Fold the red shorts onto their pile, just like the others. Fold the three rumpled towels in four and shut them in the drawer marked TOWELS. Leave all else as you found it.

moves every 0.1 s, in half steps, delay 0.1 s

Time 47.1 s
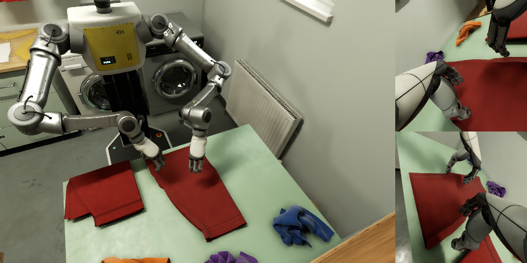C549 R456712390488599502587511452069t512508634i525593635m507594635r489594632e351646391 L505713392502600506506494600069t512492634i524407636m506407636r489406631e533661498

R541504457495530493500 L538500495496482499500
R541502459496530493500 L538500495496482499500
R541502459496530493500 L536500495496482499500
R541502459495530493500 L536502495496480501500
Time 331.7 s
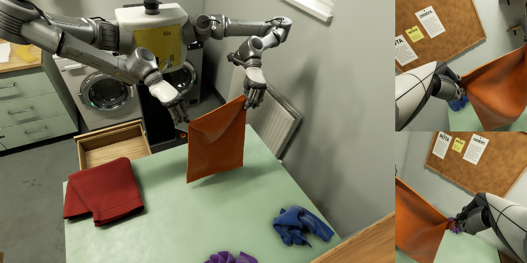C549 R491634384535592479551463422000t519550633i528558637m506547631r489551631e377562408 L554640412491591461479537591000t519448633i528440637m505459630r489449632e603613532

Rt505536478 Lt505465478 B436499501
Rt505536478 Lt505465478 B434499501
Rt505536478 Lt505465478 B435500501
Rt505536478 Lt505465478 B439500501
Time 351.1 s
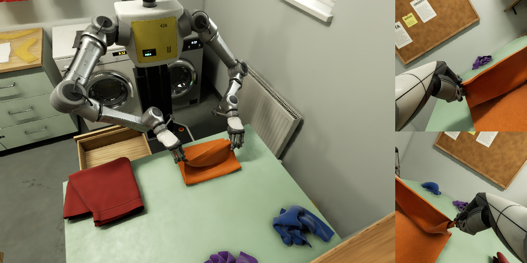C549 R488707393535586463548450428000t519551633i528558637m506547631r489551631e383634410 L552712415505583445479555581000t519448633i528440637m505459630r489449632e569686547

R481524549493496497500t505535478e495528507 L485530538489500498500t505465478
R483524546493496497500t505535478e498530509 L485532536489500498500t505465478
R485522540495496497500t505535478e496530509 L486528531491500498500t505465478
R488518533t505535478e497522507 L490522524494500499500t505465478
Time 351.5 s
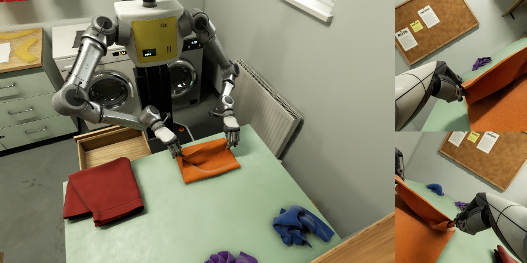C549 R484712402538584460549445432000t519551633i528558637m506547631r489551631e382641411 L549718423507579439480561577000t519448633i528440637m505459630r489449632e559695557

R490512522498498498500t505535478 L495514515496500499500t505465478
Rt505536478 L496506509t505465478
R499500504t505536478 L499502504498500500500t505465478
Rt505535478 Lt505465478
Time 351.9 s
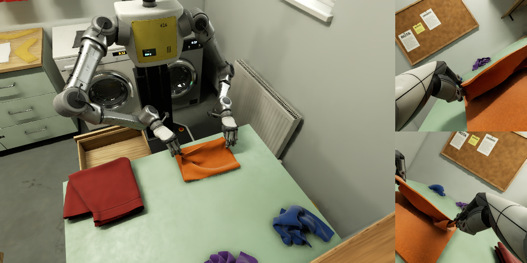C549 R483714406539583459549444433000t519551633i528558637m506547631r489551631e381644413 L548721425508578437481563575000t519448633i528440637m505459630r489449632e553699562

Rt505535478 Lt505465478
Rt505535478 Lt505465478
Rt505536478 Lt505465478
Rt505536478 Lt505465478
Rt505535478 Lt505465478
Rt505535478e491512506 Lt505465478
Rt505535478e471538518 Lt505465478
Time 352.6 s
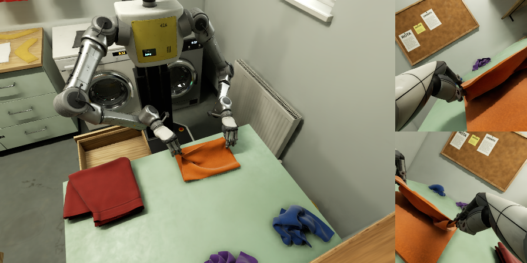C549 R483714406539583459549444433000t519551633i528558637m506547631r489551631e381644412 L548721425507577437480563575000t519448633i528440637m505459630r489449632e552699562

Rt505536478e455560531 Lt505465478
Rt505536478e452568538 Lt505465478
Rt505535478e456570543 Lt505465478
Rt505535478e461572548 Lt505465478
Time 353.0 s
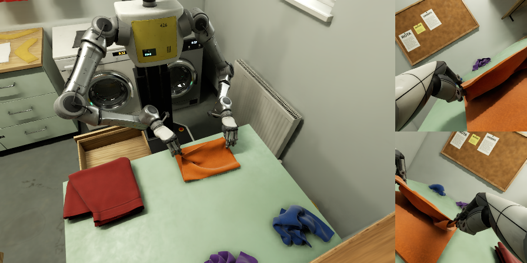C549 R483714406538583460550445433000t519551633i528558637m506547631r489551631e374654418 L548721425507577437480563575000t519448633i528440637m505459630r489449632e552699562

Rt505535478e465570550 Lt505465478
R498500502498494498500t505536478e474544534 L498500502t505465478
R499500504498488498500t505536478 L499502506t505465478
R497500505498482500500t505535478 L498504509t505465478
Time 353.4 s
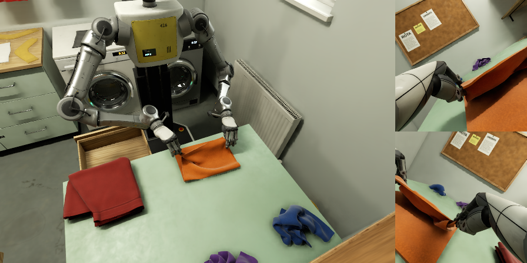C549 R483715406539583460551445434000t519551633i528558637m506547631r489551631e366667426 L548721425507577437480563575000t519448633i528440637m505459630r489449632e552699562

R497504507498476500500t505535478 L498506511498500498500t505465478
R496504509498470502500t505535478 L498508513t505465478
R496502511498466502500t505535478 L499508515t505465478
R498500509498466502500t505535478e480466490 L499506515498500500500t505465478
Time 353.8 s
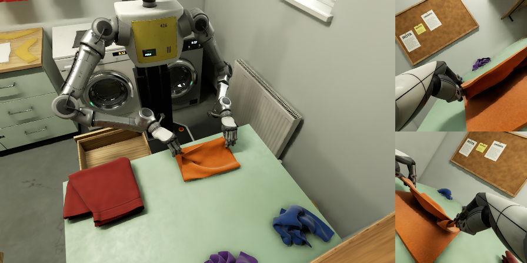C549 R483716407544583466561444444000t519551633i528558637m506547631r489551631e362663426 L548723427508577437481564575000t519448633i528440637m505459630r489449632e549701564

R498502509498466502500t505535478 L499508515t505465478
R498502509500464502500t505535478 L498506513496500501500t505465478
R498504509501464504500t505535478 L498506513t505465478
R498502509501464504500t505535478 L498506513498500498500t505465478
